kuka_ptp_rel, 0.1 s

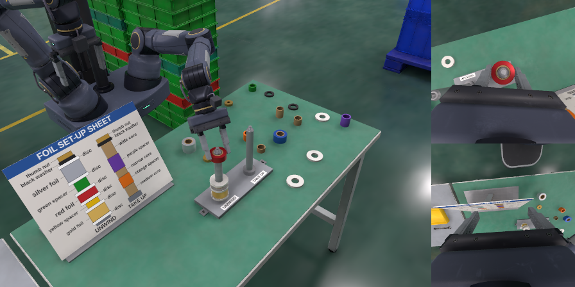R joints 5 2 21 83 -20 100 14, 371 -247 1214, 0 0 -100, 0 100 0, 110. L joints -6 77 66 45 88 -66 26, 720 -82 1002, 53 -22 -82, -38 -92 0, 50. Torso joints 513. Base. Camera 1282 -653 1699, -54 55 -64, 73 68 -4

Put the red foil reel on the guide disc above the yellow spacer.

R: PTP_REL {A1 0.04, A2 -0.04, A3 -0.03, A4 0.14, A5 0.02, A6 -0.12, A7 -0.02}
L: PTP_REL {A1 1.11, A2 1.37, A3 -0.33, A4 1.46, A5 -1.56, A6 1.59, A7 1.42}
L: GRIP(43.7)
